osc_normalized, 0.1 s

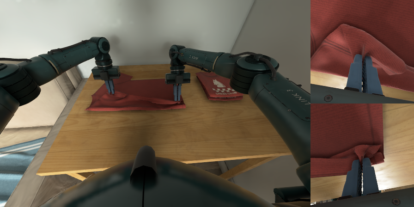R 513 -142 38, -51 -1 -86, 1 -100 0, 4. L 570 185 54, -21 0 -98, 1 -100 0, 4. Base. Head -4 47. Camera 108 -5 439, 68 -5 -73, -7 -100 0

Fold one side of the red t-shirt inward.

[-0.025, -0.001, 0.025, 0.001, 0.010, 0.001, 0.88, -0.056, -0.002, 0.059, -0.004, 0.025, -0.001, 1.00, 0.000, 0.000, 0.000, 0.000, 0.000]
